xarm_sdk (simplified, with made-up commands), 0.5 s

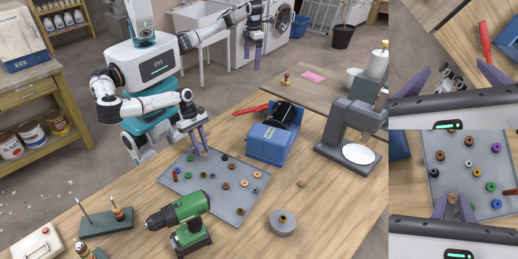R 492 -95 39, 42 -8 -90, -20 -98 0, 28. L 388 399 230, 0 0 -100, 83 -56 0, 128. Base. Camera 1075 -649 832, -58 51 -64, 71 70 -9
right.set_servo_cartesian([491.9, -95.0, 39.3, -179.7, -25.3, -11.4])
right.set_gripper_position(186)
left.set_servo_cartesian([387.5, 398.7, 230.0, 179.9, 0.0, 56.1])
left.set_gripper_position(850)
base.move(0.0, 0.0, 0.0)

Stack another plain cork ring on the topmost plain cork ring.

right.set_servo_cartesian([484.1, -182.4, 95.5, -179.6, -24.6, -16.2])
right.set_gripper_position(156)
left.set_servo_cartesian([387.2, 398.6, 230.1, 179.9, 0.0, 56.1])
base.move(-0.1, 0.0, 0.0)
